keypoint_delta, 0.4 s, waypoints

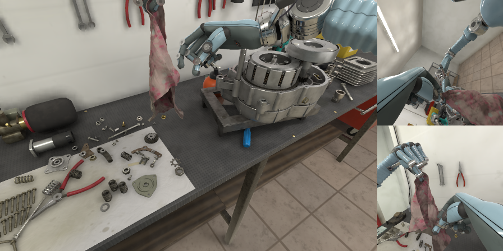R 3 189 421, -54 69 -49, -71 -5 70, 9, tips 17 66 127, 16 112 128, 6 70 82, -12 63 72, -22 61 63. L -68 65 415, 32 88 34, -94 26 21, 0, tips 16 -78 126, 19 -89 127, 7 -72 68, -10 -65 58, -22 -63 51. Head -19 41. Camera 1357, 0 66 75, 100 0 0

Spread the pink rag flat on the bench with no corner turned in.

R507513483483481492481482503t500500500i500500500m502500500r499500500l502500500 L500500500t502484493i502517492m500502500r500500500l501501500
